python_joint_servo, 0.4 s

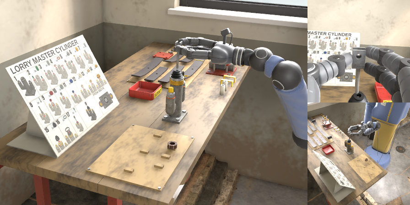R joints 11 0 -40 135 76 -26 42, 710 -155 264, 93 -36 2, -36 -93 -1, 17, tips 0 -21 176, 15 19 178, -15 19 178. Torso joints 685. Base. Camera 775 1106 629, 2 -91 -41, -100 -3 2
arm.servo_j([0.183, 0.002, -0.704, 2.361, 1.322, -0.453, 0.740])
arm.gripper.move(0.017)
arm.move_thumb(0.000, -0.021, 0.176)
arm.move_index(0.015, 0.019, 0.178)
arm.move_middle(-0.015, 0.019, 0.178)
torso.move(0.685)
base.move(0.000, 0.000, 0.000)

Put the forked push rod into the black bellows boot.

arm.servo_j([0.133, -0.020, -0.656, 2.359, 1.235, -0.440, 0.781])
arm.gripper.move(0.002)
arm.move_thumb(0.000, -0.011, 0.173)
arm.move_index(0.015, 0.012, 0.176)
arm.move_middle(-0.015, 0.013, 0.176)
